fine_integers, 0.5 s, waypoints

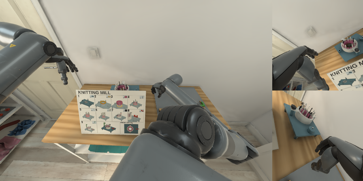R 230 -597 917, -3 -7 -100, 91 -42 1, 37, tips 17 20 123, 26 74 124, 6 74 125, -13 41 66. L 603 -232 1165, 0 1 -100, -65 76 0, 96, tips 17 13 122, 29 -106 123, 6 -107 125, -18 -107 121. Base. Head -58 42. Camera 94 -71 1426, 39 -63 -67, -85 -53 0
23016,-59745,91704,26089,16651,-920,3705,1701,2026,12340,2600,7394,12439,560,7368,12465,-1314,4051,6635,60337,-23240,116546,-10824,29439,79,9600,1695,1267,12195,2906,-10599,12348,560,-10691,12459,-1799,-10702,12099,0,0,0,-10131,7346

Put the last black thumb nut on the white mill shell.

11036,-63825,89751,30319,7847,-658,3724,1659,2062,12342,2582,7400,12436,560,7372,12461,-1333,4048,6645,60354,-23253,116537,-10824,29431,75,9600,1695,1267,12195,2906,-10599,12349,560,-10691,12459,-1799,-10702,12099,-2,-1,0,-10122,7343
